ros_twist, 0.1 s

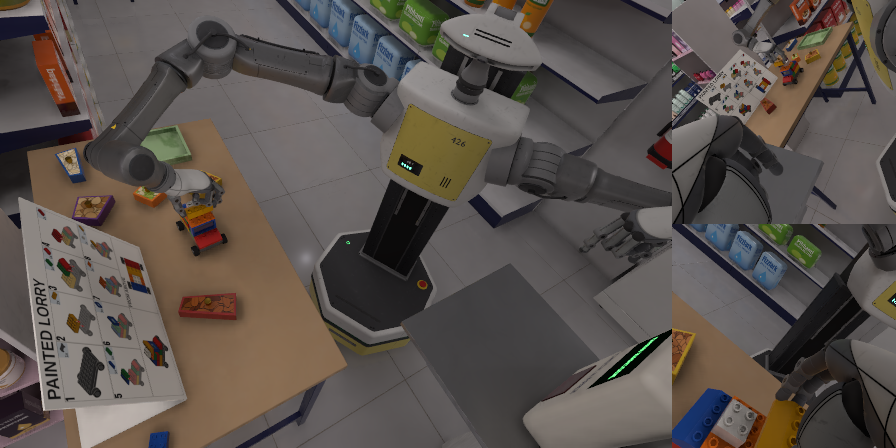R 526 -439 148, -1 -1 -100, -92 40 1, 57, tips 13 15 134, 25 89 135, 6 89 135, -11 47 60. L 271 397 378, 0 1 -100, -42 91 1, 55, tips 11 -2 134, 16 -100 136, 7 -47 80, -11 -44 71. Base. Camera 923 55 867, -60 -20 -77, -49 86 16

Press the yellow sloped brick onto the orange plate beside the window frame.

right_twist: {linear: {x: 0.003, y: -0.006, z: -0.003}, angular: {x: 0.00, y: 0.00, z: 0.00}}
right_gripper: {position: 0.042}
right_thumb: {thumb_x: 0.000, thumb_y: 0.000, thumb_z: 0.000}
right_index: {index_x: 0.000, index_y: 0.000, index_z: 0.000}
right_middle: {middle_x: 0.000, middle_y: 0.000, middle_z: 0.000}
right_ring: {ring_x: 0.000, ring_y: 0.000, ring_z: 0.000}
left_twist: {linear: {x: -0.003, y: 0.000, z: 0.001}, angular: {x: 0.00, y: 0.00, z: 0.00}}
left_gripper: {position: 0.055}
left_thumb: {thumb_x: 0.000, thumb_y: 0.000, thumb_z: 0.000}
left_index: {index_x: 0.000, index_y: 0.000, index_z: 0.000}
left_middle: {middle_x: 0.000, middle_y: 0.000, middle_z: 0.000}
left_ring: {ring_x: 0.000, ring_y: 0.000, ring_z: 0.000}
cmd_vel: {linear: {x: 0.000, y: 0.000}, angular: {z: 0.00}}
